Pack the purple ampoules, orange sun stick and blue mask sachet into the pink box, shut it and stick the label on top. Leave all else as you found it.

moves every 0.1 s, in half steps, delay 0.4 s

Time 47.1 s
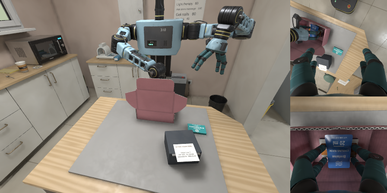C533 R513617402499600497597500477064t519461631i519541631m481541631r481461631e462540457 L574562403478597491597523511112t519566631i519434631m481434631r481566631e639529460

Ri500501500m500501500
Rt500501500
hold
hold
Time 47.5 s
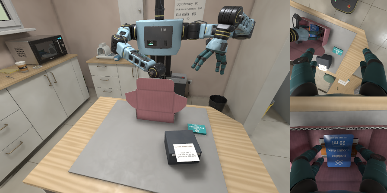C533 R513617402499600497597500477085t519449631i519551631m481551631r481450631e462540457 L574562403478597491597523511112t519566631i519434631m481434631r481566631e639529460

R499476504 L512480475500492500500t500489500i500511500m500511500r500489500e490486488
R499450504 L525460445500484500500t500488500i500512500m500512500r500488500e481480477
R499418504500498500500 L542434411500476500500t500489500i500511500m500511500r500489500e468476461
R495400507498494500500t500506500i500495500m500495500r500505500 L549422390500468502500t500489499i500510499m500510499r500490499
R479392517486476498500t500512500i500489500m500489500r500511500 L545412375500460502500t500489500i500511500m500511500r500489500
R461392529474456496500t500512500r500511500e406426522 L532414367500452502500t500489500i500511500m500511500r500489500
R442394536462434496500t500512500i500489500m500489500r500511500 L496420366498440502500t500488500i500512500m500512500r500488500
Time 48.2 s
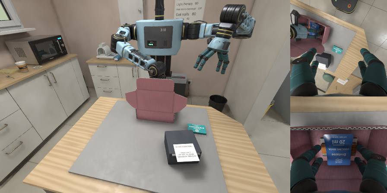C533 R513612403499600496597500477084t519450631i519550632m481550631r481450631e460536457 L577558397478597490596524516096t519556631i519443632m481443632r481557632e636526457

R427398540456422495500t500512500i500489500m500489500r500511500 L453434371498430502500t500490500i500511500m500511500r500489500
R414408534452416495500t500512500i500489500m500489500r500511500 L405458395498424502500t500495500i500504500m500504500r500496500
R404420522452416495500t500505500i500488500m500488500r500512500 L370484422498424502500t500497500i500505500m500505500r500495500
R394436504450414494500t500505500i500494500m500495500r500505500 L348512459496430501500t500497500i500504500m500504500r500496500e390486465
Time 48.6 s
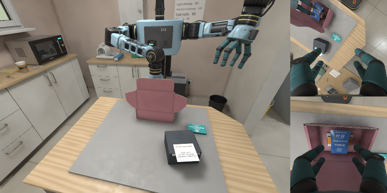C533 R510595405501599487600498493063t519461631i519541632m481541632r481459631e446524460 L584544376478597487589525538072t519543631i519455631m481455631r481545631e623520445

R387452487450414496500t500503500i500494500m500494500r500506500 L340534488496440501500t500488498i500518497m500518497r500482497e413500477
R387476469450414496500t500503499i500496499m500496499r500504499 L340550514495452503500t500496499i500506499m500506499r500494499e436512482
R395496456450418496500t500507498i500489497m500489497r500511497 L343558533497462504500t500502500i500499500m500499500r500501500e442520485
R411512448454426495500t500501500i500498500m500498500r500502500 L346564543499468504500e439526487
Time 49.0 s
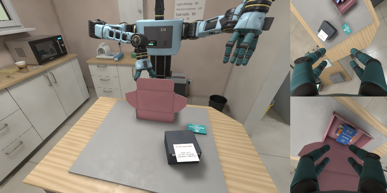C533 R496579408516592464592499540040t519473631i519529632m481529632r481471632e422520475 L569538358484597480565525571057t519536631i519462631m481462631r481538631e600514435

R429518449460436496500 L349570550499472504500e435524488
R453514463472458498500i500503501m500503501 L351570552499474504500
L354568553499476504500
L369560551499478504500
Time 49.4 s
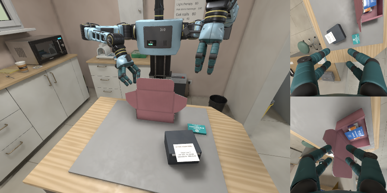C533 R478575403540579453562514577028t519478630i519522630m481522630r481478630e408528490 L543546360490596475543527586046t519532631i519469631m481469631r481531631e590516433

L390550544500480502500
L429532530
L465516517500494502500
hold
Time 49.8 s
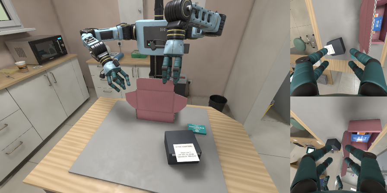C533 R470578396553571453543525587031t519476631i519524631m481524631r481476631e407532491 L518558367493596474529527592052t519534631i519466631m481466631r481534631e577520432

hold
hold
hold
hold
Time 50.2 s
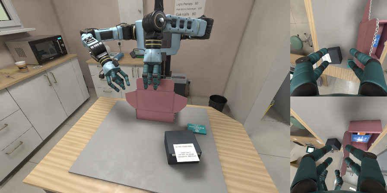C533 R470577397553571453543526587031t519476631i519524631m481524631r481476631e407532491 L505563372494596473522527594052t519534631i519466631m481466631r481534631e570522432

hold
R506500503 L506500501
L508500501
hold
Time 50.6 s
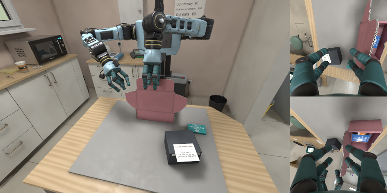C533 R471577397552571453543526587031t519476631i519524631m481524631r481476631e407532491 L506563372494596473521528594052t519534631i519466631m481466631r481534631e570522432

hold
hold
hold
R523520495t500503499i500496499m500496499r500505499 L502496502
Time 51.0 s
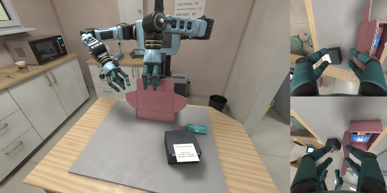C533 R471578397552571453543526587031t519476631i519524631m481524631r481476631e407532491 L506563372494596473521528594052t519534631i519466631m481466631r481534631e571522432

R542542490t500508498i500488497m500488497r500512497 L504494503
R554556488502502500500t500505500i500495500m500495500r500505500
R552552492502504498500t500503501i500496501m500496501r500504501
R537534497t500502501i500498501m500498501r500502501e518506474
R520516501t500500501i500499500m500499500r500501500
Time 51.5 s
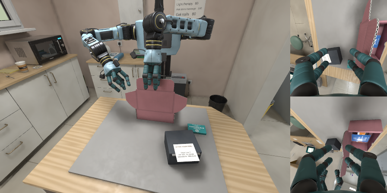C533 R472579396552571453543526587028t519478631i519522631m481523631r481478631e409533489 L506563372494596473521528594052t519534631i519466631m481466631r481534631e570522432

Rt500508498i500488496m500488496r500512496
Rt500505500i500496500m500496500r500505500
Rt500505500i500497501m500497501 L502500502
Rt500503501i500499502m500499502r500501502
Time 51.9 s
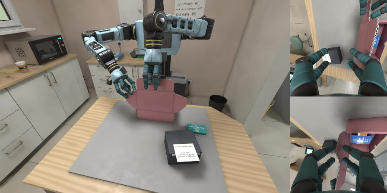C533 R480587394552571453544524586017t519483631i519516631m481517631r481484631e411535485 L506562371494596473521527594052t519534631i519466631m481466631r481534631e571521432

Rt500504500i500497501m500497501r500503501
Rt500505500i500496500m500496500r500504500
Rt500505500i500495500m500495500r500505500
Rt500501499i500498499m500498499r500502499
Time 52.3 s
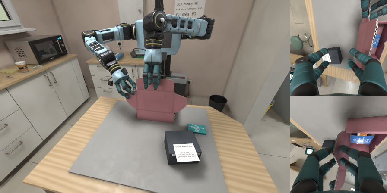C533 R480588395552571453545524586007t519488631i519511631m481512631r481489631e412535485 L506562372494596473521528594052t519534631i519466631m481466631r481534631e570521432

Rt500507496i500488494m500488494r500512494
Rt500514492i500478487m500478487r500521487
Rt500518490i500473483m500473483r500527483
Rm500474484
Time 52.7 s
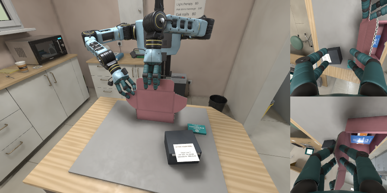C533 R480587395552571453545524586001t519492632i519509632m481509632r481492632e412535485 L506563372494596473521528594052t519534631i519466631m481466631r481534631e570521432

Rm500475485
hold
hold
L510500530
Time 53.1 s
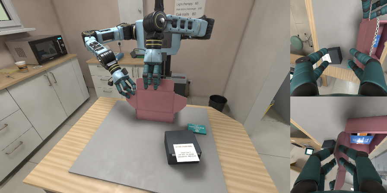C533 R480588394552571453544524586000t519493630i519507630m481507630r481493630e412535485 L506563371494596473521527594052t519534631i519466631m481466631r481534631e570521432

L516500555e549496495
L521506576
L523512578
L519524574
L516534567
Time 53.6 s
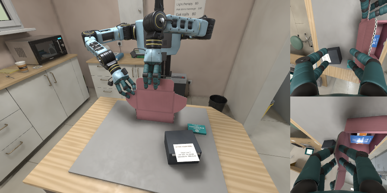C533 R480588394552571453544524586000t519493630i519507630m481507630r481493630e412535485 L507563375494596473522528594052t519534631i519466631m481466631r481534631e574521432

Rr500523485 L512548554t500503500
R498498500 L510558540
L509562524t500504501
Ri500475485m500473484r500521487 L506562513t500496501i500506500m500506500r500495500
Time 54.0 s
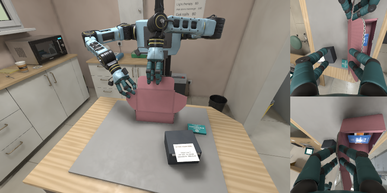C533 R481588395553571453544524586000t519493630i519506630m481509631r481496630e412535485 L510565387493596472521528594050t519532631i519466631m481466631r481534631e584522431

L504558503t500489501i500512500m500512500r500488500
R500498500502502502500 L502548498t500489500i500512500m500512500
R500498502m500472483r500522486 L501536494t500495500i500512500m500512500r500490501
L501524494t500495500i500505500m500505500r500496501
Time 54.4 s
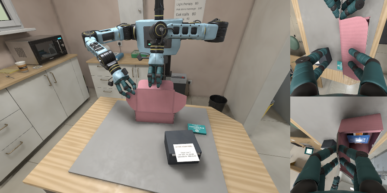C533 R481588395553571453544525586000t519493630i519506630m481509631r481496629e412535485 L511574392493596473521528594048t519531631i519466631m481466631r481532631e587526431

L501518494t500499500r500500501
L501516494t500491498i500511497m500511497r500492498e494502499
L501516494t500494498i500508497m500508497r500494498
L501516492
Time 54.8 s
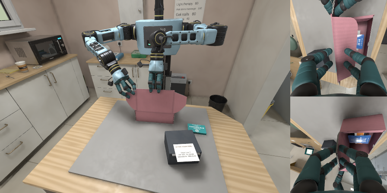C533 R480588395552571453544524586000t519493630i519507630m481508630r481495630e412535485 L511581392494596474521527594025t519521631i519479631m481479631r481519630e587529431

L501516494i500505498
L501516494i500506498m500504499r500494498
L501516494
L501516494
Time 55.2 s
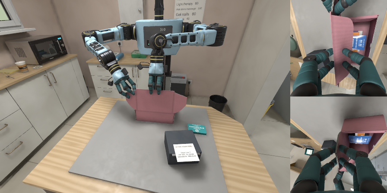C533 R480588395552572453544524586000t519493630i519507630m481507630r481494630e412535485 L510583391494596473521527594016t519515630i519483630m481485629r481517630e586530431

Lt500498500i500505499m500504499
Li500504499m500502499r500499501
Lt499500500i500502500m500501500r500500501
Lt500502501i500499501m500498501r500502502
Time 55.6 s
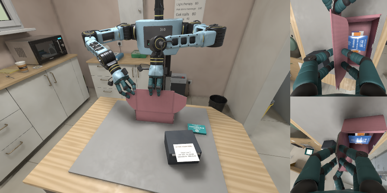C533 R480588395552572453544524586000t519493630i519507630m481507630r481494630e412535485 L510585390494596473521527594012t519514629i519486629m481487629r481513628e586531430

Lt500503501i500498501m500496502r500503502
Ri500475484m500474484r500525485 Lt500503501i500497501m500495501r500504501
Lt500503501i500497501r500503501
Lr500503500
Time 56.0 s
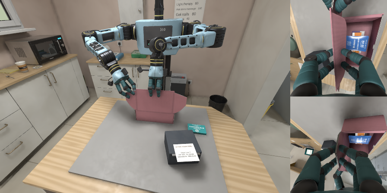C533 R480588395552572453544524586000t519493630i519507630m481507630r481494630e412535485 L510586389494596473521527594011t518514629i519486629m481487629r481514629e586531430

Lt500501500r500501500
Lt500499500i500501500m500501500r500499500
Lt500500499i500500499m500501500r500499500
Lt500502500i500498500m500498500r500502500
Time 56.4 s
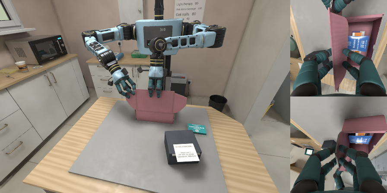C533 R480588395552572453544524586000t519493630i519507630m481507630r481494630e412535485 L510586389494596473521527594018t519517631i519483631m481482630r481518630e586531430

Lt500505500i500495500m500495500r500505500
Lt500515501i500486501m500486501r500516501
Lt500517501m500487501r500517501
Lt500516500i500490500r500517500
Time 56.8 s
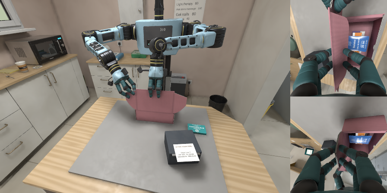C533 R480588395552572453544524586000t519493630i519507630m481507630r481494630e412535485 L510586389494596473521527594019t519518630i519483630m481483630r481519630e586531430

Lt500510499r500511500
Li500497500r500507500
Lt500496500i500507499m500507499r500494500
Lt500491500i500511498m500510498r500487499
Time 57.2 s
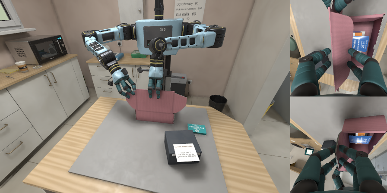C533 R480588395552572453544524586000t519493630i519506630m481507630r481494630e412535485 L510586389494596473521527594048t519535631i519470631m481470631r481535631e586531430

L502496502t500491500
L503476505t500493500m500506499r500490499
L504448511t500493500i500505500m500505500r500493500
L506418513i500505500m500505500r500494500
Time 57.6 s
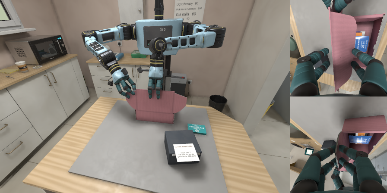C533 R480588395552572453544524586000t519493630i519506630m481507630r481494630e412535485 L510586389494596473522527594047t519536631i519473630m481473630r481537631e586531430

L506398515t500494499i500506499m500506499r500493499
L508398511498506498500t500493499i500507499m500507499r500492499e499454504
L515410508493516495500t500493498i500506498m500507498r500491498e507456505
L528434500483538491500t500500501i500492502m500493502r500502501e529468506
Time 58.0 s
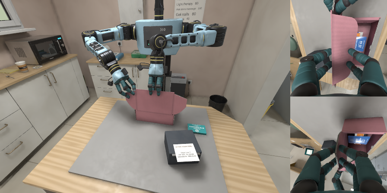C533 R480588395552572453544524586000t519493630i519506630m481507630r481494630e412535485 L511579390493596473522528594031t519528631i519480630m481479630r481526630e587528431

Rt500512494i500480489m500481489r500520489 L544456492474558486500r500504502e553480510
Rt500504498i500493497m500493497r500507497 L557472486466576483500e577488516
Rt500499500i500501500m500501500r500499500 L565480484463586480500e584500519
Rt500497500i500503500m500503500r500497500 L565486484463590478500e595504527
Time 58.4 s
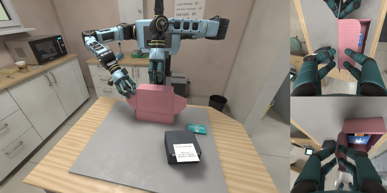C533 R480588395552572453544524586000t519493630i519506630m481507630r481494630e412535485 L512564391493595470530531590019t519521629i519485628m481485629r481519629e589521431

Rt500495500i500505500m500505500r500495500 L565492484461590478500
Rt500482500i500519500m500518500r500482500 L563500483461590478500
Rt500482500r500482499 L563508483461590478500
Rt500488501i500513501m500513501r500487500 L559516485461590478500
